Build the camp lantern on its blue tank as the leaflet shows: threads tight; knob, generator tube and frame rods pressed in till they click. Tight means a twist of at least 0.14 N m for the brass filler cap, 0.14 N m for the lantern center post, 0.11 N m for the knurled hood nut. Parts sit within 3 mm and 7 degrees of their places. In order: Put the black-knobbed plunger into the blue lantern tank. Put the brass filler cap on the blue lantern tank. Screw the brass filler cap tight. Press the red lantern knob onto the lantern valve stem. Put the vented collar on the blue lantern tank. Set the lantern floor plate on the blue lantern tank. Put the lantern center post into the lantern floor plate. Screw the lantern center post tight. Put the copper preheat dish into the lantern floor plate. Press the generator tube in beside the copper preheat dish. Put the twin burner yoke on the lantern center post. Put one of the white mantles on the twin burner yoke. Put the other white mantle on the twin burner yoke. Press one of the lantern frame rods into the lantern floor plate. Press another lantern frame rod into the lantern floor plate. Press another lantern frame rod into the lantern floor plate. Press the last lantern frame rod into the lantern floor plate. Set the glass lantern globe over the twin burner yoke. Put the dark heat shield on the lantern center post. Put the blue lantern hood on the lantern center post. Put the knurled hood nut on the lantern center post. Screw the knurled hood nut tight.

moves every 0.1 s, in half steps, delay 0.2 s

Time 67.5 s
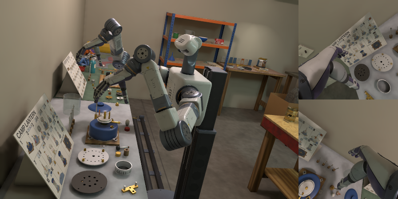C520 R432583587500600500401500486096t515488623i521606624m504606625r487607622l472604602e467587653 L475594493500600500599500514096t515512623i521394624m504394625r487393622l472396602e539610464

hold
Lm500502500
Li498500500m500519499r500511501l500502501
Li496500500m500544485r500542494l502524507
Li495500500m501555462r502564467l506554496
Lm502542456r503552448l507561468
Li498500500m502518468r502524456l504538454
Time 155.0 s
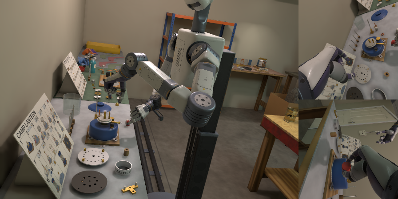C520 R493659583420554475506466406015t515525624i515565625m506545562r490543556l478542551e541616696 L475604525500600500580500440028t515483625i515424625m506456574r490460566l478461560e554580459

R471498492
Rt501516496
hold
hold
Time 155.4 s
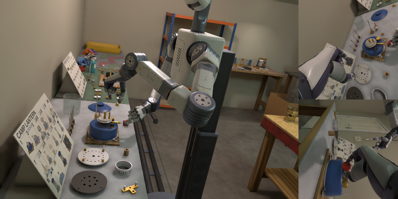C520 R488658581417548471513466407015t516525624i516565625m506545562r490543556l478542551e539616695 L475604525500600500580500440028t515483625i515424625m506456574r490460566l478461560e554579459

hold
hold
R496498499499500502500
R492498497499502504500
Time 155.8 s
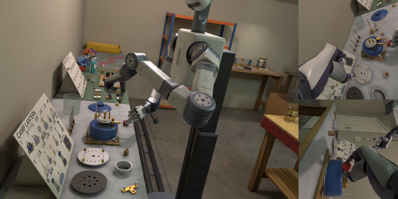C520 R489658581417548471513466407015t515525624i516565625m506545562r490543556l478542551e539616695 L475604525500600500580500440028t515483625i515424625m506456574r490460566l478461560e554579459

R491498497
R491498497
R488500498
R488500498
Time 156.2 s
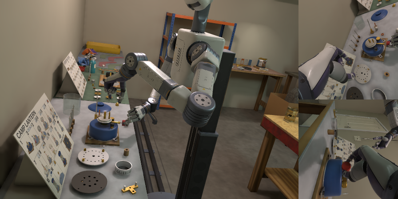C520 R487658580416546471513466407015t515525624i516565625m506545562r490543556l478542551e538617694 L475604525500600500580500440028t515483625i515424625m506456574r490460566l478461560e554579459

R488500498
R490500499
hold
hold
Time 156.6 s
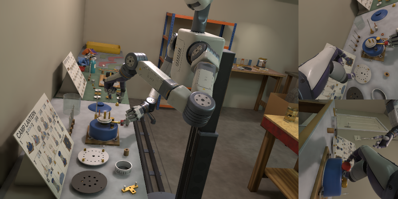C520 R484658580416546471513466407015t516525624i516565625m506545562r490543556l478542551e537617694 L475604525500600500580500440028t515483625i515424625m506456574r490460566l478461560e554580459

hold
R490500499
R482500498
R475500498500500500500t502518495i501484495
R470500496t502522494i502480494
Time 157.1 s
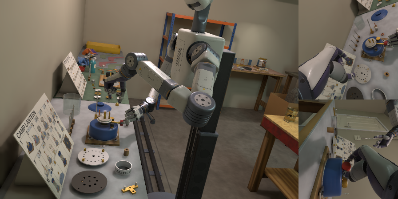C520 R484658580416546471513466407015t516525624i516565625m506545562r490543556l478542551e537617693 L475604525500600500580500440028t515483625i515424625m506456574r490460566l478461560e554579459

R470500496t502526492i503477492
R475500498t501529490i505475490
R485500499t500532489i505470487m500500501
R496502501t500535486i504467484
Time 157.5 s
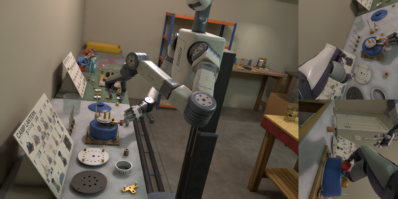C520 R483658580417547471514466407015t519525624i517564625m506545562r490543556l478542551e536617693 L475604525500600500580500440028t515483625i515424625m506456574r490460566l478461560e554579459

R506506500
R510504501
R510500501t502534486
Rt502528491i504473489m500500499
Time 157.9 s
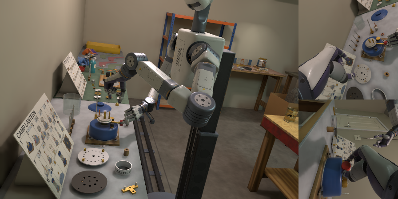C520 R483658580416546471513466407014t517525624i516564625m506545563r490543556l478542551e537617693 L475604525500600500580500440028t515483625i515424625m506456574r490460566l478461560e554580459

hold
Rt503531488i504469486
Rt502525492i501473489
Rt500509498i499491497
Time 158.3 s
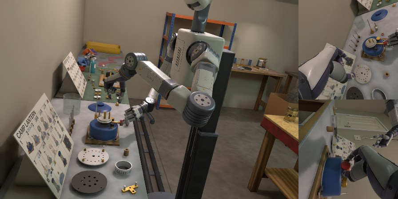C520 R483658580416546471513465407015t518525624i519565625m506545562r490543556l478542551e537617693 L475604525500600500580500440028t515483625i515424625m506456574r490460566l478461560e554579459

Rt500499500i502501500
Rt501497500i503503500
Rt501495499i502505500
Rt500492500i500510500m500499505r500498504l500499504
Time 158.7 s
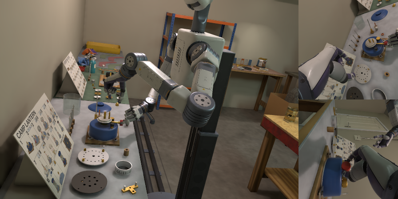C520 R484658580416546471513466407018t517523624i517567625m506545562r490543556l478542551e537617693 L475604525500600500580500440028t515483625i515424625m506456574r490460566l478461560e554579459

Rt499495500i499508500m500498507r500499503l500499503
Rt498498500i498504500m500498508r500498507l501498506
Ri498501500m500500506r500499504l500500503
Rt499501500m500501505l500500503
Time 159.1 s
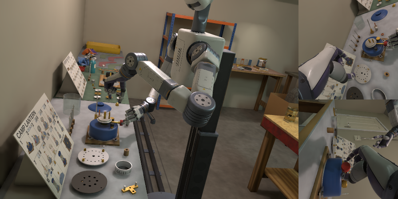C520 R484658580416546471513466407027t516517624i517575625m506543569r490541560l478540554e538617694 L475604525500600500580500440028t515483625i515424625m506456574r490460566l478461560e554579459

Ri499500500r500500502l500500502
Rm500500502r500500502
Rr500500502
R502500501i500501500m500500501r500500502l501500501 L501504498t500505500i500495500
R523494508499502496500r500500502 L507520492501500498500t500517500i500483500
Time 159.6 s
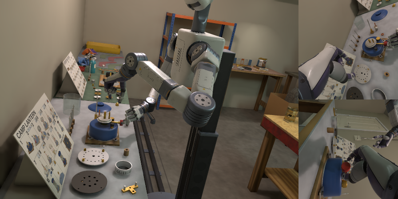C520 R485658580416546471513466407027t515518624i515575625m506543574r490540564l478540558e538617694 L475604525500600500580500440028t515483625i515424625m506456574r490460566l478461560e554579459

R539484517499508491500l501500501 L514542484503500497500t500524499i500479500
R521460532498520480500l500499501e512484527 L524568472506502496500i500484500
R487438544496530469500e491476533 L532588462508502496500i500490499
R465430554492536461500e477470532 L533602458508502494500
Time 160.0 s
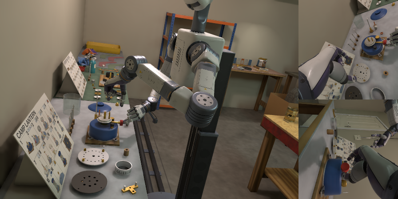C520 R489656583417550474508465407027t515518624i515576625m506544574r490540566l479540559e541615697 L477610523501600501580500440056t515501625i515405626m506456574r490460566l478461560e560578458

R457436559488538460500 L533606458509502492500i500498500
R452448566486538460500 L534610456509502492500
R451462570483538463500 L536608455508504494500
R447476575478538465500 L535608457508504494500
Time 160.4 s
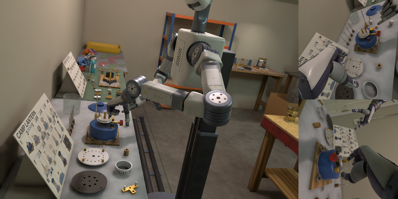C520 R483643595429570490474461412027t515518624i515576625m506544574r490540566l478539560e536608704 L484631515506600507579500439065t515507624i515398625m506456574r490460566l478461560e571574456

R444486580475538466500 L535608457508502494500
R443494582472538470500 L532602460508502494500
R442498584471538473500e503450541 L529592465506502494500
R444500587468536475500 L518574479
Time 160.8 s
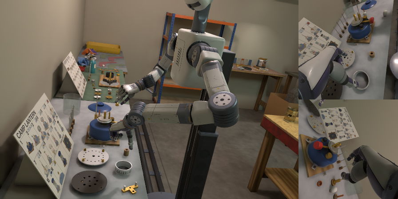C520 R472639611447585494442459430027t515518624i515576625m506544574r490540566l478539560e536600712 L491653506511599514578500437065t515507624i515399625m506456574r490460566l478461560e576578458

R445498581469534479500 L510552491
R460500563475528485500 L503528499
R473500542484518492500
R487500521491510497500 L498500499500500500500
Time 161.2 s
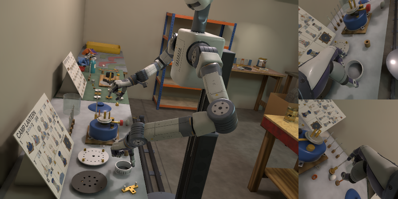C520 R461639628460591486420458456027t515518624i515576625m506544574r490540566l478539560e537590719 L495667502513598516577500436065t515507624i515399625m506456574r490460566l478461560e576584461

hold
hold
hold
hold
